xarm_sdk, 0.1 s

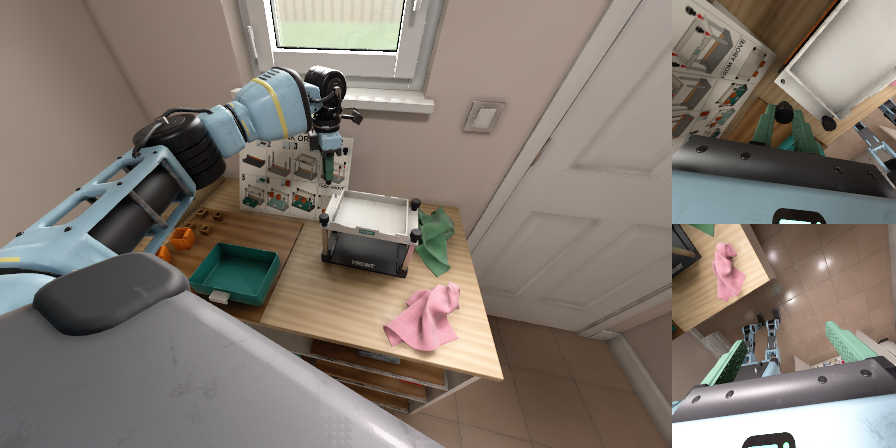R 350 -289 458, 1 0 -100, 0 -100 0, 110. L 629 308 250, 0 -1 -100, -75 -66 1, 24. Base. Head 27 44. Camera 152 38 581, 64 33 -70, 46 -89 0
right.set_servo_cartesian([350.5, -288.6, 457.8, -179.7, -0.3, 0.0])
right.set_gripper_position(850)
left.set_servo_cartesian([628.7, 308.1, 249.9, 179.6, -0.3, -48.6])
left.set_gripper_position(189)
base.move(0.0, 0.0, 0.0)
head.move(27.3, 44.1)

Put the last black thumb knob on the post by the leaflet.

right.set_servo_cartesian([350.3, -288.6, 458.0, -179.7, -0.3, 0.0])
left.set_servo_cartesian([648.0, 294.4, 230.9, 180.1, -0.5, -41.6])
left.set_gripper_position(3)
base.move(-0.1, 0.1, 0.0)
